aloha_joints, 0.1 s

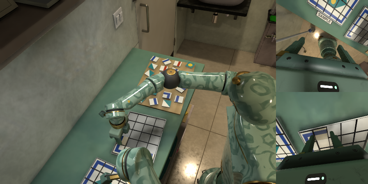R joints 108 5 -91 56 -123 111 24, 628 -33 890, 0 0 -100, -15 -99 0, 52. L joints 151 48 -111 102 164 -121 93, 477 251 1087, 1 0 -100, 1 -100 0, 110. Torso joints 201. Base. Camera 391 454 1801, 17 -64 -75, -98 -18 -8
[2.643, 0.835, -1.936, 1.784, 2.858, -2.118, 1.629, 1.00, 1.878, 0.087, -1.587, 0.983, -2.152, 1.937, 0.418, 0.47, 0.201, 0.000, 0.000, 0.000]

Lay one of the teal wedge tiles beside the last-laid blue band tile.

[2.643, 0.835, -1.936, 1.784, 2.858, -2.118, 1.629, 1.00, 1.904, 0.205, -1.583, 1.116, -2.148, 1.963, 0.466, 0.47, 0.201, 0.000, 0.000, 0.000]
